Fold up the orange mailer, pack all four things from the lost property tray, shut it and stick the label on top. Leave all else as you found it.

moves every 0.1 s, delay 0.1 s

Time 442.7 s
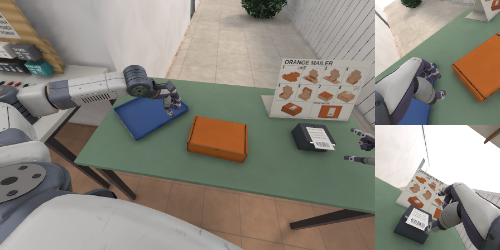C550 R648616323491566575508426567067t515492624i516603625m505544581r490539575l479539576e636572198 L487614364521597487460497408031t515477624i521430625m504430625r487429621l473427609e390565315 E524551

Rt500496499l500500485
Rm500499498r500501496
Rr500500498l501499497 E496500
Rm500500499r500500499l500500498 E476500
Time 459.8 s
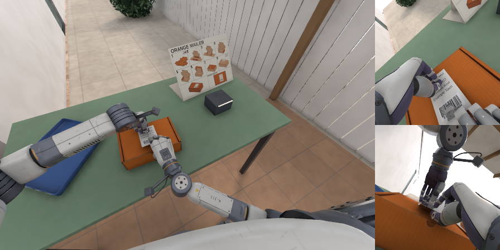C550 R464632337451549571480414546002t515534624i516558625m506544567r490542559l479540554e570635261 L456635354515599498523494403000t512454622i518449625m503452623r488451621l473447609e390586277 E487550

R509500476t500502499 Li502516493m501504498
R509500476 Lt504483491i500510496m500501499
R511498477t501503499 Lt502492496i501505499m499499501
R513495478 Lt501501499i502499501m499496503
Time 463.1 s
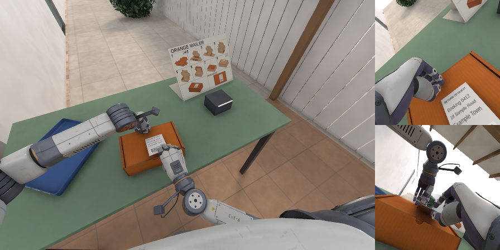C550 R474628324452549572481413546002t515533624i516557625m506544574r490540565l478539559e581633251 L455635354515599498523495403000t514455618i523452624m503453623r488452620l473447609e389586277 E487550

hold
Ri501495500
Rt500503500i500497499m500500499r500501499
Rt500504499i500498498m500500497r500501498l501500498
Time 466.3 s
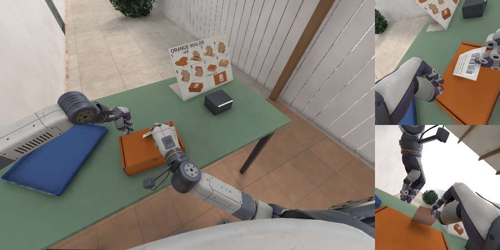C550 R468616337453556569478418552000t515537624i517550625m506544568r490541560l479540555e572634263 L440620343511599490473494404001t513464623i522448626m503449626r487449621l473447609e373573261 E487550

R503520492503500501500 L505500492500521500500t502491497i499507497m501504498
R504521492503500501500 L516505496499521500500t503479491i498513494m501507497
R504520493503500501500 L523508498499522500500t505472487i498516492m501509496
R503520494502500501500 L525509499499521500500t503483492i499510495m500504498
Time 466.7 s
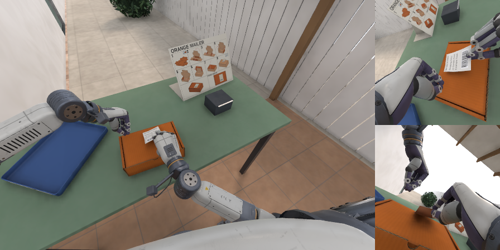C550 R469623334453553570479416550000t515537624i517550625m506544568r490541560l479540555e573634258 L441620340509599488451494413000t514459622i522452625m504452624r487449621l473447609e373573261 E487550

R502519494502500501500 L525509499500521500500t502493497i500506498m500502499
R502518494502500501500 L525509500500518500500t501502500i500501500m500499500
R502517494502500501500 L526510501500516500500t500506502i498498501m500498501e515504519
R502511497 L528510503500511500500i499499500
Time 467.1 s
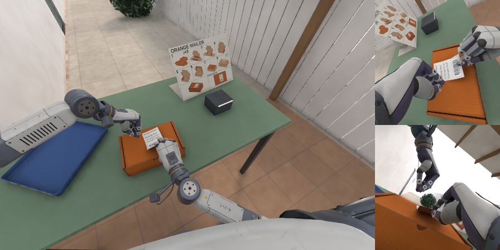C550 R470631332452550572481414547000t515537624i517550625m506544568r490541560l479540555e575634253 L451624340504599485427493432000t514459622i522451625m504451625r487449621l473447609e379576270 E487550

L528509505500507500500
L524511505500504500500t502490496i499506497m501503498
L519514504t504478490i499512494m501507496
L511518502t504475488i498515493m501508496
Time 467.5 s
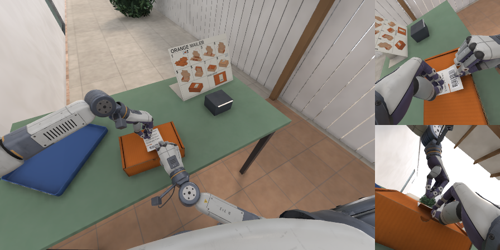C550 R471633331452549572481413546000t515537624i517550625m506544568r490541560l479540555e575634253 L461628342503599485421493439000t514459622i522452625m504451624r487449621l473447609e385579276 E487550

L505520501t503484493i497509496m500505498
L501519500t501496498i497504499m500502499
L500516500t501505501i500501500m500499500
L499514500t501508502i500499500
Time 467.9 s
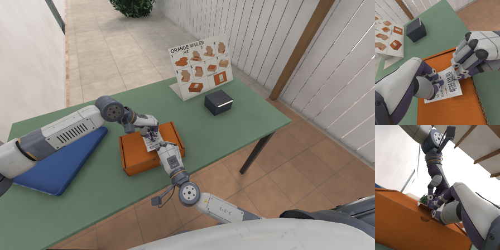C550 R471633331452549572481413546000t515537624i517550625m506544568r490541560l479540555e575634253 L464635342503599485421493439000t513456621i522451625m504452624r487450621l473447609e387582276 E487550

L499514500500501500500m500498501
L498514499
Rt502504499i500497499 Li501498501
Lm499496503
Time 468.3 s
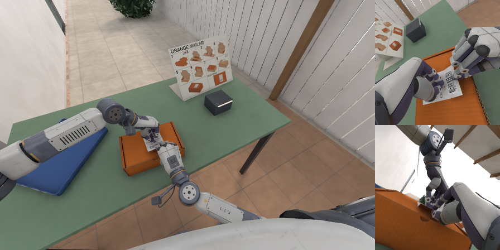C550 R471633332452549572481413546000t515537624i517550625m506544568r490541560l479540555e575634254 L464636343503599486420495440000t514461621i522453624m504454622r488453620l473447609e387583277 E487550

hold
hold
R499499501t501502500i500498500 L497513498i501496501
R498498502t499500500i500499500
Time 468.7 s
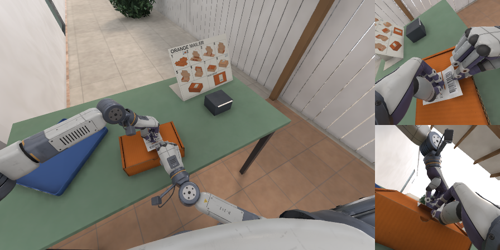C550 R470633332452549572481413546000t515537624i517550625m506544568r490541560l479540555e575634254 L464636343503599487420495440000t514461622i522453624m504454622r488453619l473447609e387583277 E487550

R498497503t500498500i500502500 Lt501502500
R498497504t500501500i500499500 Lm499495503
R499497504t501499500i500502500
R499497504i500501500 Lt500502501
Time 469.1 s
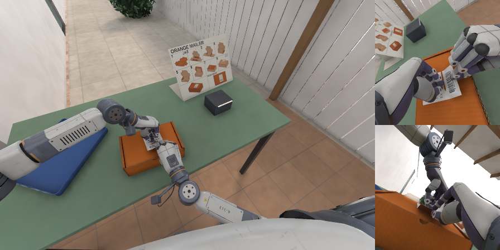C550 R470632332452549572481413546000t515536625i517550625m506544568r490541560l479540555e574634254 L464636343503599487420495440000t514462621i522453624m504455622r488453619l473447609e387583277 E487550

R499497504t500487500i498517501m500500502r500500502l500500501
R498497504t500486499i498515500m500500504r500499503l500499502 Li500497502m500495503
Rt500487499m500500502l500499503
Rt500492499m500500502r500500502 Lt500499500m500496503
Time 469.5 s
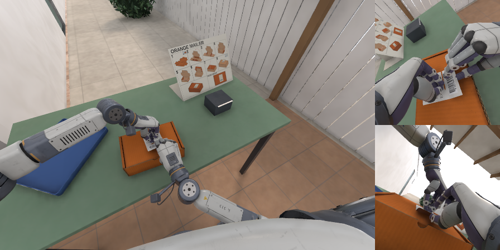C550 R470631333452549572481413546017t515522624i515565625m507544572r490540563l478539557e574635255 L464636343503599487420495440000t514464622i522454624m504454622r488453620l473447609e387583277 E487550

Rm500500502r500500502l500500502 Lt501499500
Rt501499500r500500502
Rt501501500m500500502 Li500497501
Rt501502500 Lt501498500
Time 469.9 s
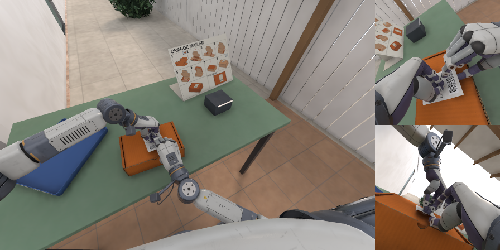C550 R470631333452549572481413546020t515519624i515566625m507544574r490540565l478539559e574635255 L464636343503599487420495440000t514464622i521454624m504454622r488453620l473447609e387583277 E487550

Rt501503500
Rt501503500
Rt501503501
Rt500504501 Lt502486495i500504498m500500501
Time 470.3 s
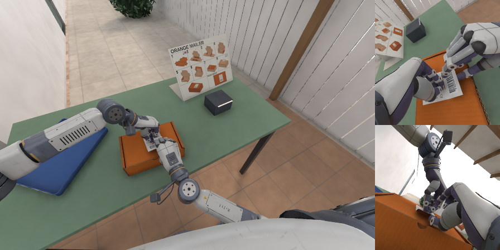C550 R470631333452549572481413546017t515522624i515566625m507544574r490540565l478539559e574635255 L464636343503599487420495440000t514464623i521453624m504454622r488453620l473447609e387583277 E487550

Rt500505500 Lt504475490i499510495m500502500
R500500501 Lt504472487i498512493m500503498
R500499500 Lt504474488i496511494m500503499
R501499498 Lt504479490i495510495
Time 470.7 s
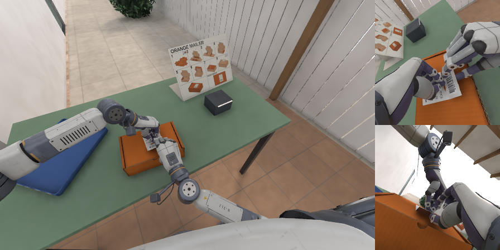C550 R470630333452549572481413546013t516527624i515566625m507544574r490540565l478539559e574635254 L464636343503599487420495440000t513455621i521453624m504454622r488453619l473447609e387583277 E487550

R501499498 Li498513494
R501499497e504500500
R501499497 Lt505479490
R501500498 Lt504486493i499509496m501502500
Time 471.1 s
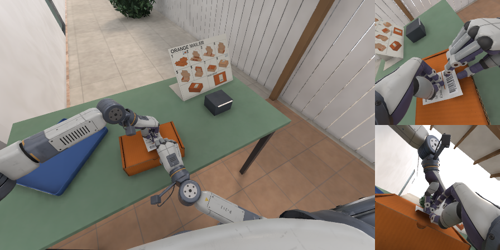C550 R471629331452549572481413546012t516527624i515566625m507544574r490540565l478539559e575634254 L464636343503599487420495440000t513455621i521454624m504454622r488453619l473447609e387583277 E487550

Lt503494497i500504498m500499501
Lt501502500i500499501m500497503
L499501502500500500500t500507501i499496501m499495503
Lt500506501m499495503
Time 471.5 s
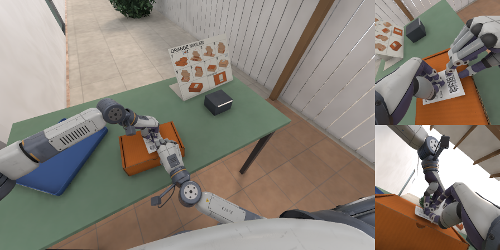C550 R471629331452549572481413546012t516527624i515566625m507544574r490540565l478539559e576634254 L464635343503599487420494440000t514458621i523453624m504454623r488452620l473447609e387582277 E487550

Li500497501m499495503
Lt499503501
hold
L500504499t500496499i500502500m499498502
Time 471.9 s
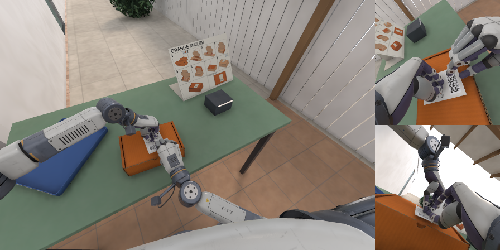C550 R471629331452549572481413546012t516527624i515566625m507544574r490540565l478539559e576634253 L464635343503599487420495440000t514462622i522450625m504453623r488451621l473447609e387582276 E487550

R501500498 L500509498498500500500t502483494i499509496m500501500
R502499494 L499515496497500500500t503474487i498515493m500504498
R502499494 L498516496t502482491i498510495m500502499
R501500497 Lt501492497i500505498m500499501
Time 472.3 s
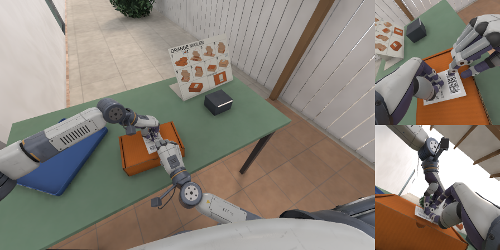C550 R471629329452549572481413546012t516527624i515566625m507544574r490540565l478539559e576634253 L464636344504599487420495440000t512457620i519453624m503453623r488452620l473447609e387583277 E487550

L497516497t501502500i503500500m500497502
Lt500507502i499496502m500495504
Li500496502
R502498499 Lt499504501
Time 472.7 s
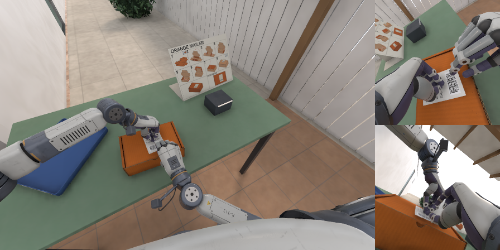C550 R472629329452549572481413546012t516527624i515566625m507544574r490540565l478539559e577634252 L464636344503599487420495440000t513460621i522454624m504454622r488452620l473447609e387583277 E487550

R509491493
R518485490499500500500t499499500i500501500 L497513497
R525482492498500500500 L497507497
R533483501495499499500t500498500i500502500 L497501497497499500500
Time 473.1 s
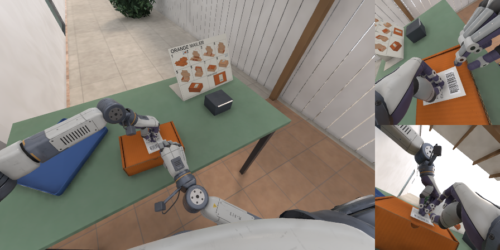C550 R478624325452550572481414547013t515527624i515567625m507544574r490540565l478539559e583632249 L464635343503599487420494440000t513462622i522453625m504453623r488452620l473447609e387583277 E487550

R541483512492498498500e543482515 L498495496497499500500
R547483519490498497500t500498500i500503500e551473527 L501491493t501490497i499504498m500499501
R550482522489498497500i500502500e556465533 L505488488t503478492i498511495m500504498
R551484522490496499500t500497500i500503500e558455529 L507489483t504474488i498513493m501507496
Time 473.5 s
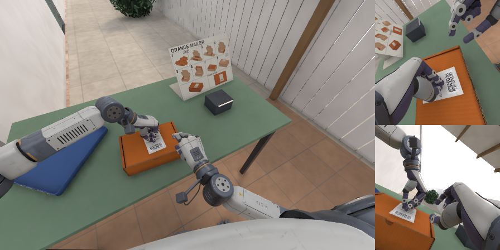C550 R495618330452560564477421557017t515525624i515569625m507544575r490540565l478539559e601623257 L465632340503599485421493440000t512458621i522455624m503451625r487450621l473447609e386581276 E487550

R552484523493494502500e560447519 L508495478t504483492i499507496m501505497
R552485523493491504500t500497500i500503500e559437514 L508500480t503494498i501502499m501503499
R551485523490491501500e557424518 L505501487t502503501i502498501m501501500
R542487519489492499500i500501500 Lt501508502i500495502m500499500
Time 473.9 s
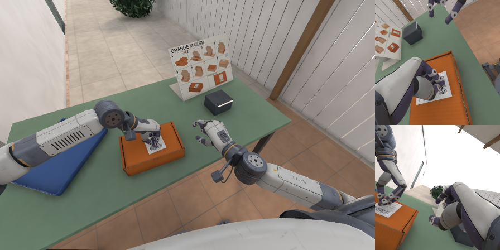C550 R514612339444565551473427562021t515522624i515572625m507544575r490540565l478539559e624599264 L467631333503599484421493439000t512456620i523453624m503450626r487450621l473447609e384581274 E487550

R524491512 Lm500500499
Li500498501
Lt502492498i499505498m500503499
Lt503479492i498512494m501506497
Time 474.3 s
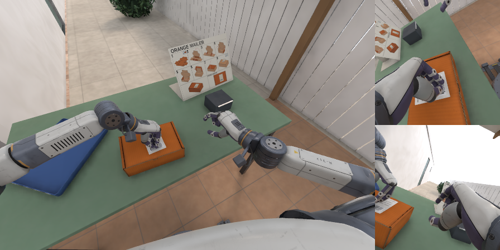C550 R521610341443569545469431566022t515521624i515573625m507544575r490540565l478539559e630588267 L467631333503599484421493439000t513462621i523450626m503450625r487450621l473447609e384581273 E487550

Lt504475488i498515492m501507496
Lt500506503i499496501m500498501
Li501495502
R501500498 Lt502507503
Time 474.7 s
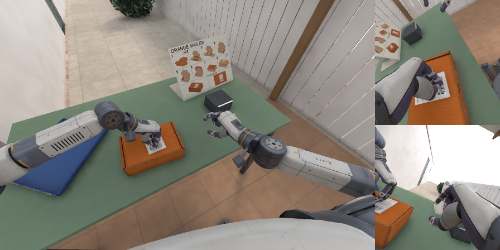C550 R520610341443568545469431566022t515521624i515573625m507544575r490540565l478539559e630588267 L467631333503599484421493439000t512458622i521449625m503449625r487450621l473447609e384581273 E487550

Lt501503502
hold
Li500501500
Lt501498500i499501500m501500500
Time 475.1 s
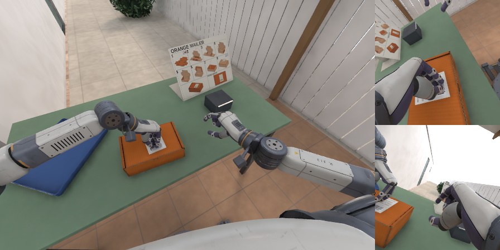C550 R521610341443568545469431566022t515521624i515573625m507544575r490540565l478539559e630588267 L467631333503599484421493439000t513462624i522448626m503449625r487450621l473447609e384581273 E487550

L500501501t501497500
L500506502
L500511503t501498500
L500513503t501497499i499504498m500502499
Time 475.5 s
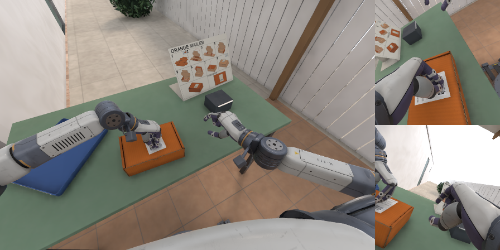C550 R521610341443568545469431566022t515521624i515573625m507544575r490540565l478539559e630588267 L467633334503599484421493440000t514459624i522448626m504449625r487450621l473447609e385582274 E487550

L500512502t503485494i499511495m500505497
L500511501t503480491i498513494m500506497
L499511500t502489496i499507497m500502499
L498511499t501500500i500501500m500499502
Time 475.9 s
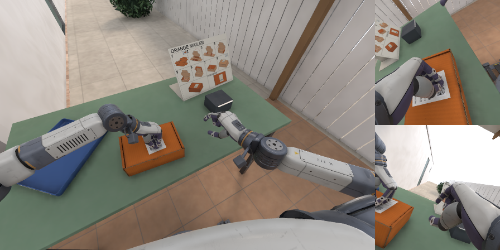C550 R521610341443568545469431566022t515521624i515573625m507544575r490540565l478539559e630588267 L467635335503599485421494439000t514457623i520450625m504452623r488451621l473447609e385583274 E487550

R499501502499500500500 Lt501501500m500498502
Li501500500
Lt501494498i500502499m500498501
Lt503482493i499508497m500501500
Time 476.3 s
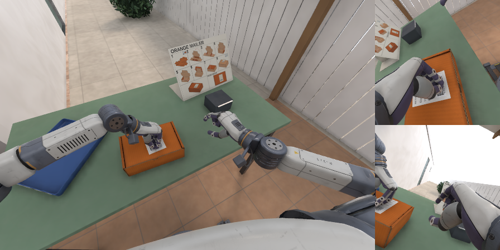C550 R521610341443569545470431566022t515521624i515573625m507544575r490540565l478539559e630588267 L468636335503599486421494439000t514460624i521451625m504453623r488452620l473447609e385584274 E487550

Lt504471486i498514493m500504498
Lt505471486i498515492m501505498
L497506498i498515492m501505498
L497498498
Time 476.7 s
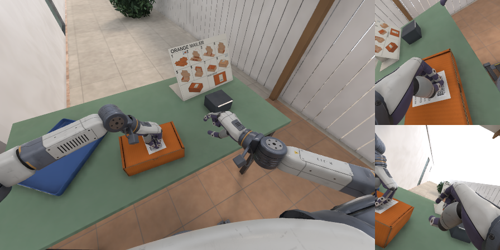C550 R521610341443569545470431566022t515521624i515573625m507544575r490540565l478539559e630588267 L467636335503599486421494440000t514455622i521450625m505453623r488451620l473447609e385584274 E487550

L497492502
L495488509
L493489518500500500500t505476487
L490494526t504482491i499513494m500505498
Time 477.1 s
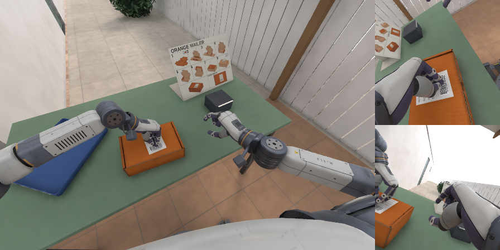C550 R521610341443569545469431566022t515521624i515573625m507544575r490540565l478539559e630588267 L466632337503599484421493439000t514454622i521450625m504452624r487450621l473447609e386582275 E487550

L488499530t502491495i499508497m500502499
L488503528t501500499i498503499m499500500e508496511
L491507521t500506501i497499501m500498501
L496511511t500504501
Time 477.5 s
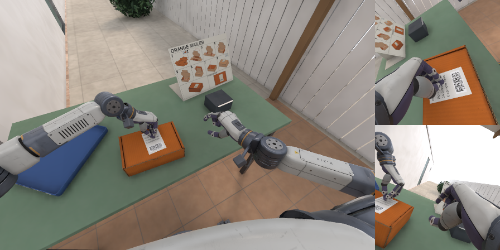C550 R521610341443569545469431566022t515521624i515573625m507544575r490540565l478539559e630588267 L462633347503599484421493440000t514456622i522449626m503451624r487450621l473447609e389581279 E487550

L499513503
L500513500
L499513499
hold
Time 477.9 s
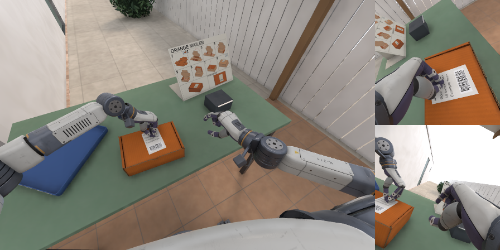C550 R521610341443569545470431566022t515521624i515573625m507544575r490540565l478539559e630588268 L461635349503599486421494440000t514459623i522450626m504452623r488451620l473447609e389582280 E487550

hold
Lm499497502
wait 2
L498504498
L497496498
L496486498
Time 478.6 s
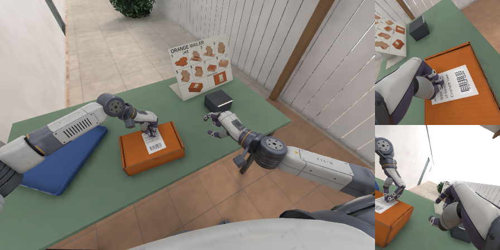C550 R521610341443569545470431566022t515521624i515573625m507544575r490540565l478539559e630588267 L461635349503599485421493440000t514459623i522450626m503452624r488451621l473447609e389582279 E487550

L494476497499499500500
L488474491500495499500t500501500i500499500m500498500r500498500l500499500
L479479485500491499500t500505501i500494501m500494501r500493500l499494500
L472485480500487498500t501508501i500495499m501491500r500492500l500492500
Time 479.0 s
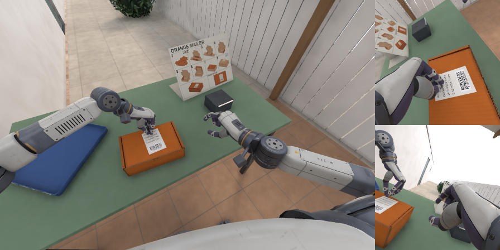C550 R521610341443569545469431566022t515521624i515573625m507544575r490540565l478539559e630587267 L458627347504599485423493436000t513460623i522449626m503449625r487448621l473446609e384578275 E487550

L470486478500486498500t501507501i500491500m501492500r500492500l499492500
L469487477501485498500t501507501i500490500m500493500r500493500l500493500e472488464
L470486477501485498500t500505500m500494500r500494500l500494500
L469486478500485498500t500505500i499494500m500495500r500495500l500495500
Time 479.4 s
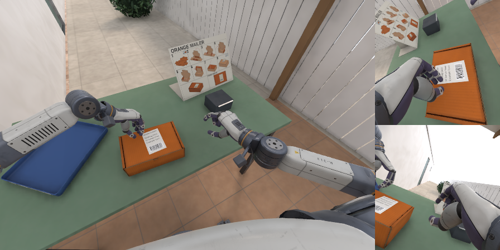C550 R521610341443569545469431566022t515521624i515573625m507544575r490540565l478539559e630588267 L447621338509599487436496423015t515469624i522438626m504438625r487438621l472436609e373574261 E487550

L470487478500485498500t501504501i499495500m500495500r500495500l500495500
L469487478500485498500t501505501i499495500m500495500r500495500l500495500
L470488477500485498500t500505500i500495500m500495500r500495500l500495500
L470487477500486498500t500505500i500496500m500496500r500495500l500496500
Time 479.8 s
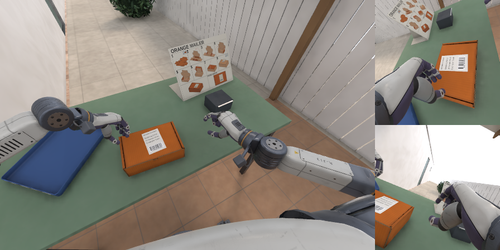C550 R521610341443569545469431566022t515521624i515573625m507544575r490540565l478539559e630588267 L436616330514599490453498412028t515474625i521432626m504432625r487432621l473429609e366570246 E487550

L470487478500486498500t500504500i500496500m500496500r500496500l500496500
L469487478500485498500t500504500i500496500m500496500r500496500l500496500
L469487478500485498500t500504500i500496500m500496500r500496500l500496500
L469487477500485499500t500505500i500495500m500495500r500495500l500495500
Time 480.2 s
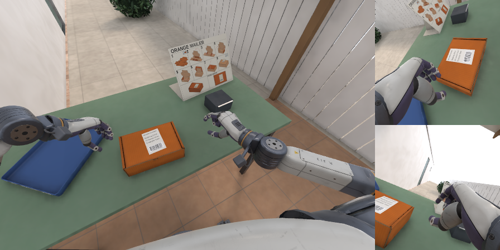C550 R521610341443569545469431566022t515521624i515573625m507544575r490540565l478539559e630588267 L426612322518598493469499405037t515479625i521427626m504427625r487427621l473425609e362565234 E487550

L472487479500486499500
L481491486500491499500
L492497494500496499500
hold
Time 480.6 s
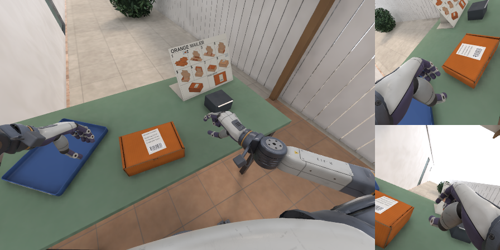C550 R521610341443569545469431566022t515521624i515573625m507544575r490540565l478539559e630588267 L415607315520598497486500401046t515484625i521422626m504422625r487422621l473420609e361558220 E487550

hold
hold
hold
hold
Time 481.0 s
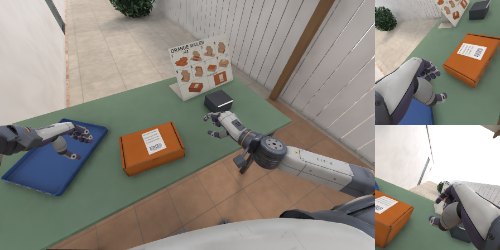C550 R521610341443569545469431566022t515521624i515573625m507544575r490540565l478539559e630588267 L415607314521598497486500401046t515484625i521422626m504422625r487422621l473420609e361558219 E487550

L500500500
hold
hold
hold
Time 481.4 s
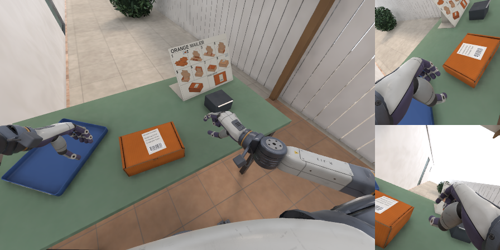C550 R521610341443569545469431566022t515521624i515573625m507544575r490540565l478539559e630588267 L415607314521598497486500401046t515484625i521422626m504422625r487422621l473420609e361558219 E487550

hold
hold
hold
hold
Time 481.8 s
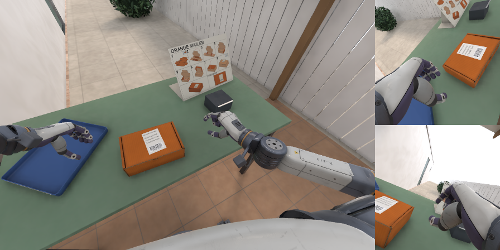C550 R521610341443569545469431566022t515521624i515573625m507544575r490540565l478539559e630588267 L415607314521598497486500401046t515484625i521422626m504422625r487422621l473420609e361558219 E487550

done
